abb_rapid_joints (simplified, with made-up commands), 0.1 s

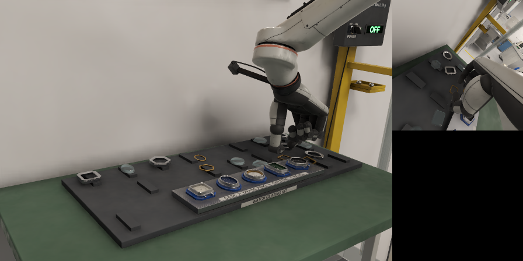R joints -39 37 92 -62 75 100, 603 268 29, 0 0 -100, 51 -86 0, 16, tips 24 40 155, 24 93 156, 9 61 106, -14 57 94, -31 55 85. Torso joints 523. Base. Camera -234 758 370, 91 -28 -30, -28 -96 5
MoveAbsJ [-39.0,37.0,92.3,-62.4,75.2,100.3], v10, fine, tool0;
g_MoveTo 16.0;
Set_thumb [24.3,39.8,154.9];
Set_index [24.3,92.8,156.1];
Set_middle [9.1,61.4,105.9];
Set_ring [-14.0,57.2,93.8];
Set_little [-30.6,55.1,84.5];
Set_torso [522.5];
Set_base [0.0,0.0,0.0];

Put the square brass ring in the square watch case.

MoveAbsJ [-39.0,37.6,92.5,-62.4,74.5,101.2], v30, fine, tool0;
Set_thumb [23.9,39.8,154.8];
Set_index [24.0,92.8,156.1];
Set_middle [9.1,61.5,106.0];
Set_ring [-14.2,57.3,93.1];
Set_little [-30.3,55.6,84.4];
